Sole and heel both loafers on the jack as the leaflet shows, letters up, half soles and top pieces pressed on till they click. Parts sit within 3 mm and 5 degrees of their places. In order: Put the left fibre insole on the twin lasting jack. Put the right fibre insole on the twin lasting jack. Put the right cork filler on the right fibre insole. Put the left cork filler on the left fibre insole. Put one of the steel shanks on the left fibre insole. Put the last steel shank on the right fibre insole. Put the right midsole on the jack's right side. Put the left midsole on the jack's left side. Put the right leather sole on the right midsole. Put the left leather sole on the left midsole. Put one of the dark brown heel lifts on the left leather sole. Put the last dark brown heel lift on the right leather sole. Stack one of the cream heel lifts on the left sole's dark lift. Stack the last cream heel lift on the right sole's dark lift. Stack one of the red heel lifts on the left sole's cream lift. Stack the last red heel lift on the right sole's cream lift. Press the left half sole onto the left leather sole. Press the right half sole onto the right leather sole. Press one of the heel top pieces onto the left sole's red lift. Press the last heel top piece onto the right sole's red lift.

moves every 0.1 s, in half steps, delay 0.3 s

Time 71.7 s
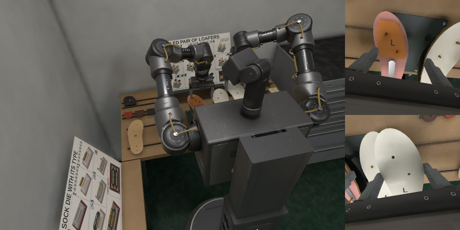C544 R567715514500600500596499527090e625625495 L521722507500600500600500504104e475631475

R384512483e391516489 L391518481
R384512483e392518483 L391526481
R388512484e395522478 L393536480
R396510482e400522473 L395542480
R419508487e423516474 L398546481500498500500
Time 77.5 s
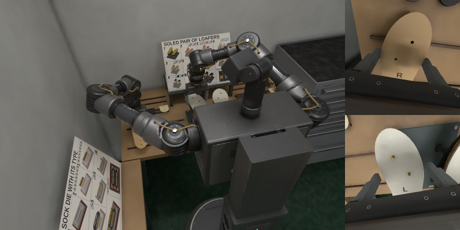C544 R517729507500600500596500527104e573638490 L434752492500600500600500505092e410657442

R612490514 L604444518e562442548
R618498515 L602444517e566448547
R618498515 L602444517
R614498516 L600444515500502500500e572450539
R616500516e607490503 L600446517e580444538
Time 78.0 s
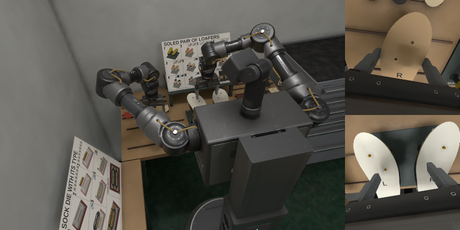C544 R534722509500600501596500527106e591632495 L459738496500600500600500505092e422647453

R616506516e602494498 L602448517e583450535
R616512514e602500496 L606452518e583464535
R612522514e597512495 L606462518e585476535
R610528515e595518494 L609472519e589482534
R610538515e592524490 L611484519
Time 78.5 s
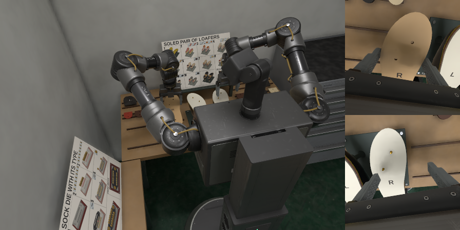C544 R563722513500600501596500527107e618629497 L484725500500600500600500504092e440634463

R610542515e587526487 L613492520
R608544515 L614500518
R605544514500500500500 L614504518
R603544512 L613506518
R607546513e581554478 L613506518
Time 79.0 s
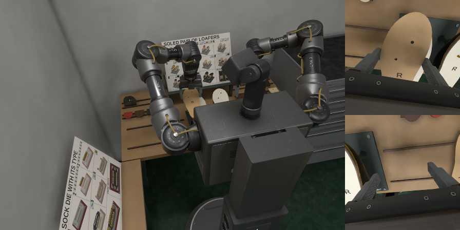C544 R591730517500600500596500527107e642634495 L511718505500600500600500504092e463630472

R606544516e576552475 L608506517
R608546515 L600506517
R605544514e568546467 L577506514
R605544512e564548465 L551504509
R599542513e552538468 L526500505
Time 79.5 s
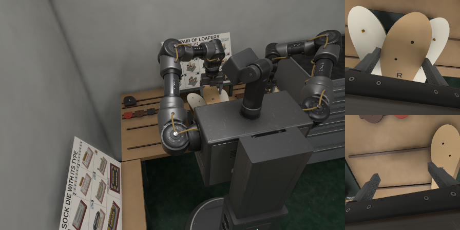C544 R617741520500600500596500527107e663645490 L539720510500600500600500504092e490633477

R593540512e541534473
R572530509e530532479
R548520506e525526482
R526510505
hold
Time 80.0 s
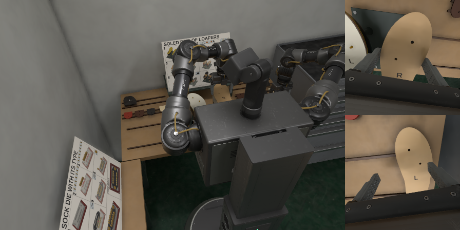C544 R643752524500600500596500527107e677655482 L552721512500600500600500504092e503636476

hold
hold
hold
L500500498
L498500498
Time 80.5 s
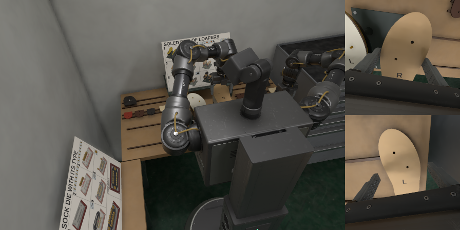C544 R649755525500600500596500527107e680658480 L551721512500600500600500504092e503636476

hold
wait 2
R500510498 L500506500
R500522498 L500512498
R498532498 L500516498
R498534500 L498516500
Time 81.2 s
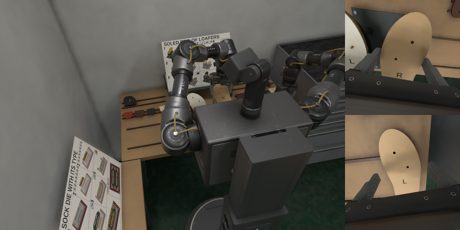C544 R649755525500600500596500527107e680658480 L551721512500600500600500504092e502636476

R498532500 L498518500
R500526500 L500522500
R500516500 L500524500
L500522500
L500514498
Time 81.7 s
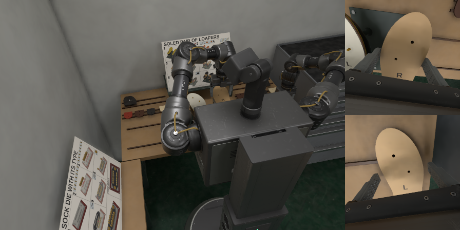C544 R649762525500600500596500527107e679662481 L551725512500600500600500504092e502638477

R500498498
hold
R500498498500500500460
R500500500500500500460 L500498500
R500500500500500500460
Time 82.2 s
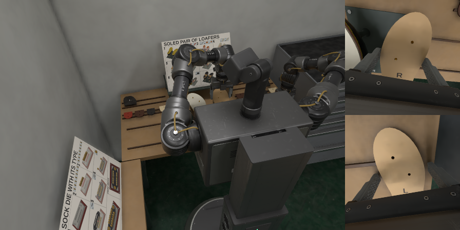C544 R649764525500600500596500527107e679663481 L551729512500600500600500504092e502641478

R500500500500500500460
R500500500500500500490
R500500500500500500490
R500500500500500500490
hold
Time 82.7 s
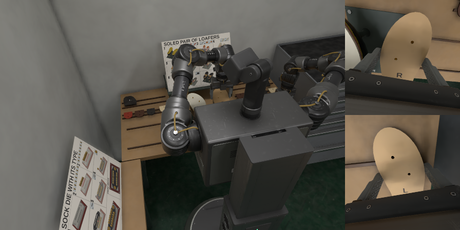C544 R649764525500600500596500527092e679663481 L551729512500600500600500504092e502641478

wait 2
R498480498 L500500500500500500514
R491460498
R466442495
R437438491 L498496498
R412438489 L494480499
R399442485e452464533 L486466501500500498462
R394446484e448462534 L456464504
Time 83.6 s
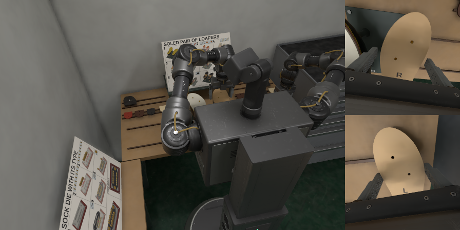C544 R645756524500600501596500527092e679660481 L551729512500600500600500504106e502641478

R394446484e440462536 L422474507500498500500
R392444485e436464535 L394484511
R393444487e427452532 L384494511498496500500
R393446487e422442527 L380498512
R396448484e419446524 L382498512500496500500
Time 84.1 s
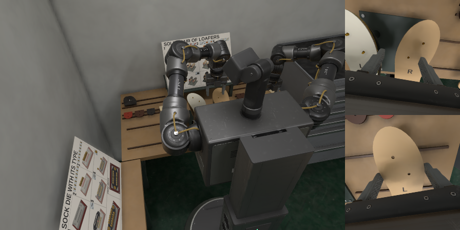C544 R621742521500600501596500527092e668652488 L541722513500600500600500505069e494636477

R394446484 L382498512
R394446484 L384500511500498500500
R395448486e408448510 L384508511500498500500e424496480
R394452484e405446505 L384516511500496500500
R390458485e403460505 L386524511
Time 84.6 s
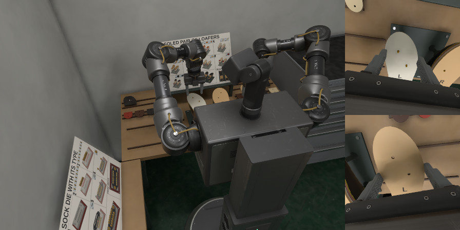C544 R594729517500600500596500527092e649640495 L511722516500600500600500507068e470634475

R386468482e401478505 L388532510500496502500
R384482484e397488504 L390542512
R384492484e394496503 L392548511500496500500
R384500484e391504499 L394552511500496500500
R382504483 L394552511
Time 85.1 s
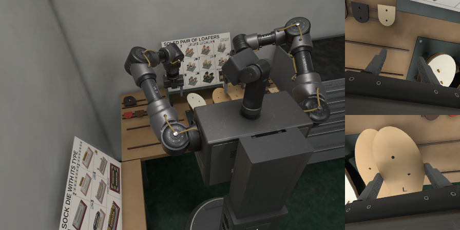C544 R567719513500600500596500527092e625630497 L483727519500600500599500510068e452636470

R382506483 L394552511500498502500e455552489
R384506483 L394552511500498500500
R386506484 L396554511500496500500e463556490
R397506486 L397552508e472554492
R420504489500502502500 L399548508500496502500
